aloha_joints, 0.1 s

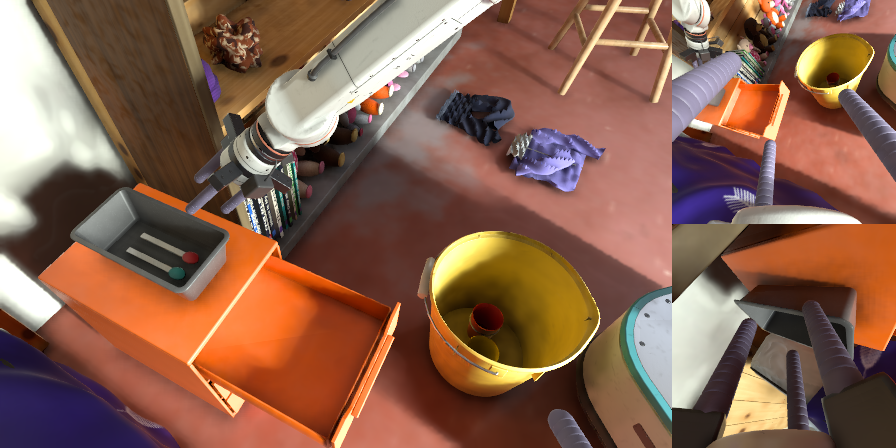R joints 119 21 -6 70 39 -3 44, 851 -521 428, 69 -19 -70, -68 16 -71, 59. L joints 130 24 28 100 51 -60 60, 569 -21 558, -16 -88 -44, -93 29 -23, 116. Torso joints 243. Camera 744 -20 940, -13 -60 -79, -97 24 -3
[2.276, 0.418, 0.495, 1.746, 0.898, -1.040, 1.044, 1.00, 2.080, 0.372, -0.109, 1.214, 0.677, -0.051, 0.762, 0.51, 0.243]

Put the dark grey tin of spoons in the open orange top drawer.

[2.276, 0.419, 0.495, 1.746, 0.897, -1.041, 1.044, 1.00, 2.006, 0.291, -0.177, 1.107, 0.770, -0.067, 0.876, 0.51, 0.243]
